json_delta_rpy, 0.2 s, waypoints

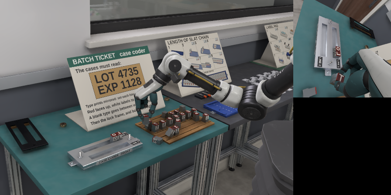R 509 -357 103, -4 -1 -100, 92 38 -4, 5, tips 15 32 124, 17 60 126, 6 44 64, -9 41 57, -21 40 52. Base. Camera 335 744 637, 14 -91 -38, -98 -17 5

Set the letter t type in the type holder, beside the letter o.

{"arm": {"position": {"x": 26.1, "y": 18.7, "z": -0.3}, "rotation": {"roll": -0.9, "pitch": 1.3, "yaw": -13.2}, "grip": 0.00, "thumb": {"thumb_x": 2.5, "thumb_y": 21.4, "thumb_z": -7.8}, "index": {"index_x": 2.5, "index_y": -20.3, "index_z": -8.0}, "middle": {"middle_x": 0.0, "middle_y": 1.0, "middle_z": -1.6}, "ring": {"ring_x": -1.0, "ring_y": 0.8, "ring_z": -0.8}, "little": {"little_x": 0.3, "little_y": 0.0, "little_z": -0.1}}, "base": {"forward": 0.0, "left": -0.1, "turn_left": 0.0}}
